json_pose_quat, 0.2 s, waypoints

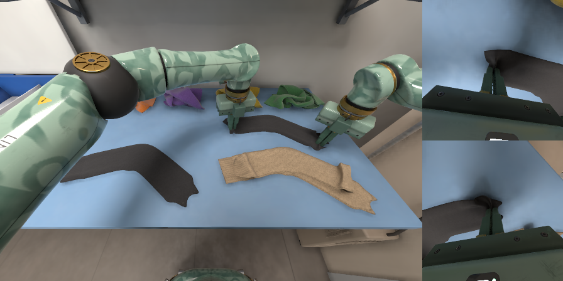R 533 -362 814, 1 1 -100, -67 -74 -1, 2. L 605 -76 815, 1 -1 -100, 19 -98 1, 4. Base. Head 0 50. Camera 238 0 1168, 64 0 -77, 0 -100 0
{"right": {"position": [0.533, -0.362, 0.814], "rotation": [0.006, -0.933, 0.359, -0.005], "gripper": 0.002}, "left": {"position": [0.605, -0.076, 0.815], "rotation": [0.006, 0.995, 0.097, 0.004], "gripper": 0.004}, "base": [0.000, 0.000, 0.000], "head": [-0.001, 0.873]}

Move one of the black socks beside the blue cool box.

{"right": {"position": [0.532, -0.361, 0.822], "rotation": [0.005, -0.934, 0.358, -0.003], "gripper": 0.001}, "left": {"position": [0.604, -0.077, 0.822], "rotation": [0.006, 0.995, 0.097, 0.002], "gripper": 0.001}}
